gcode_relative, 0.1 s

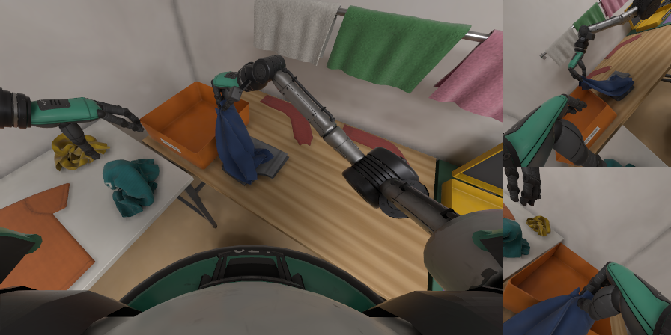R 568 101 218, 16 26 -95, 53 79 30, 0, tips 17 34 125, 19 50 125, 4 47 125, -12 47 121, -28 49 109. L 373 332 262, 12 -13 -99, -64 75 -17, 96, tips 15 12 123, 21 -105 124, 4 -106 125, -13 -107 122, -28 -104 102. Base. Head 0 54. Camera 92 0 574, 54 0 -84, 0 -100 0

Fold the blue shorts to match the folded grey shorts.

T1 G91 G1 X2.4 Y3.0 Z-3.6 A0.4 B0.0 C0.0 S0.0
